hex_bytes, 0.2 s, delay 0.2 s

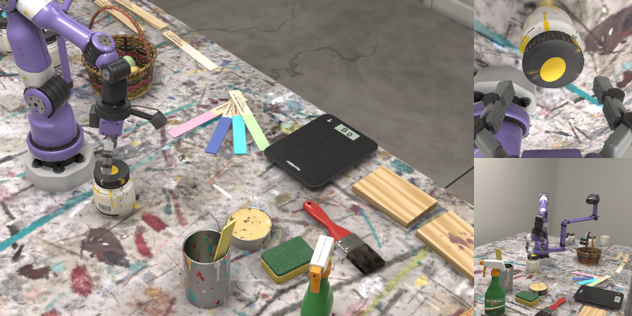R -254 1048 1200, -15 99 -8, 1 -8 -100, 81. Camera 1173, 0 66 75, 100 0 0

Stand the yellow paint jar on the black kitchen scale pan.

8018027D769360D446018
